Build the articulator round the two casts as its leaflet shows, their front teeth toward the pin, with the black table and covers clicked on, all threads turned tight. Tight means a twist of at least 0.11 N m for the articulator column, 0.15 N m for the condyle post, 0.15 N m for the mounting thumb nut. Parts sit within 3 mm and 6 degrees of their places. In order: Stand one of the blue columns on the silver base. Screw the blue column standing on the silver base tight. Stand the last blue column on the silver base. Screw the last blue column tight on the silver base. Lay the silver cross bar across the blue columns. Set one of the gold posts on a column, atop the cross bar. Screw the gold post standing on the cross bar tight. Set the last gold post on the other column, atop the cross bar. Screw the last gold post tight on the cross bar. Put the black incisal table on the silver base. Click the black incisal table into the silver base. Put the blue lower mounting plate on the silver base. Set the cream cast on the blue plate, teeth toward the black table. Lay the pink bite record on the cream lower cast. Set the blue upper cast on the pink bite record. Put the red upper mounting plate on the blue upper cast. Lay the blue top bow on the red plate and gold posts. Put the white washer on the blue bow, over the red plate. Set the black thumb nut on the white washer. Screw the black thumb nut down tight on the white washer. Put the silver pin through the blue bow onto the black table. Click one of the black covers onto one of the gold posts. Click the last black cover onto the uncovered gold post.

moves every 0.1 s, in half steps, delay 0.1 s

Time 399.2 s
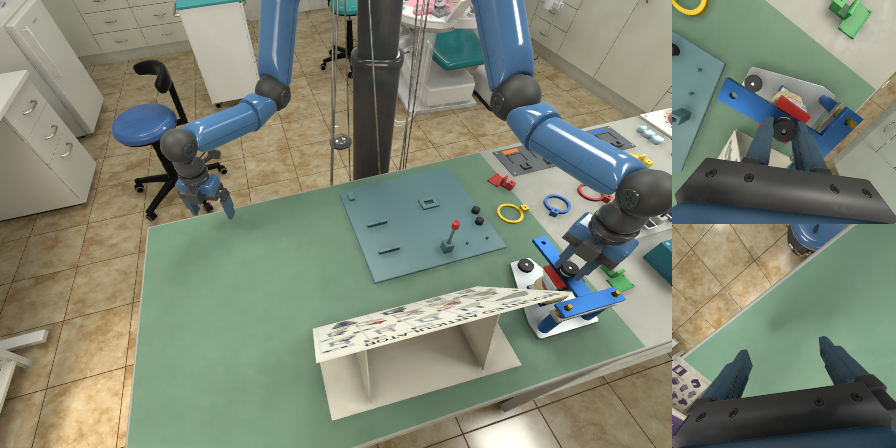C551 R406673399500600500599500486094e448623466 L616659343500600500554500416031e591604419

L500504500500610500500
L500502500500602500500
L500502500500562500507
hold
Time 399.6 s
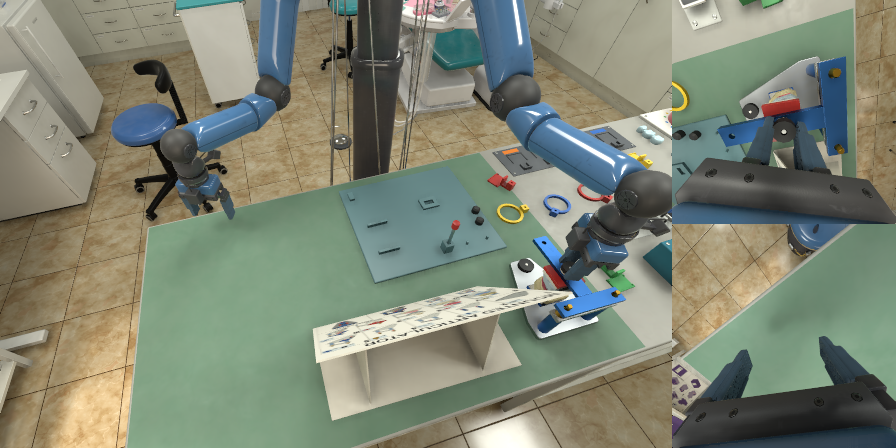C551 R406673398500600500599500486094e448623466 L616659343500600500472500404030e591604419

L500500500500504500507
hold
L500500500500502500500
hold
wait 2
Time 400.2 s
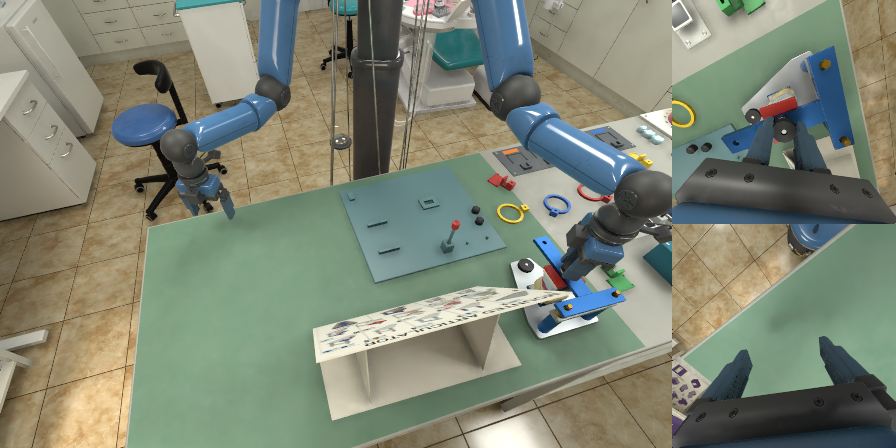C551 R406673398500600500599500486094e448623466 L616659343500600500468500405030e591604419

hold
L500500500500500500510
hold
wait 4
L500492500
